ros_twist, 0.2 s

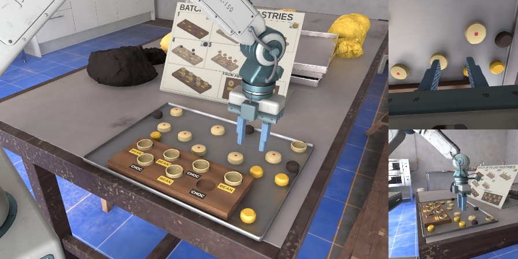R 615 -114 60, -1 0 -100, 30 -95 0, 43. Base. Camera 107 -513 477, 55 65 -52, 76 -65 0

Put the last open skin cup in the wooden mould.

twist: {linear: {x: 0.199, y: -0.069, z: -0.008}, angular: {x: 0.00, y: 0.00, z: 0.00}}
gripper: {position: 0.043}
cmd_vel: {linear: {x: 0.000, y: 0.000}, angular: {z: 0.00}}
